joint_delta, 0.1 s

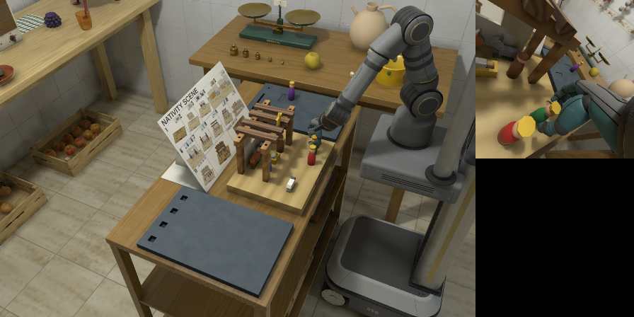R joints -33 13 9 136 -59 48 140, 355 116 99, 4 2 -100, 64 -77 1, 44, tips 12 11 105, 18 68 106, 3 68 105. Torso joints 525. Base. Camera 38 1237 1052, 37 -65 -67, -89 -46 -5

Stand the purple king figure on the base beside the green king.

R510439507494556531421499t500501500i500500500m500500500 B500500500
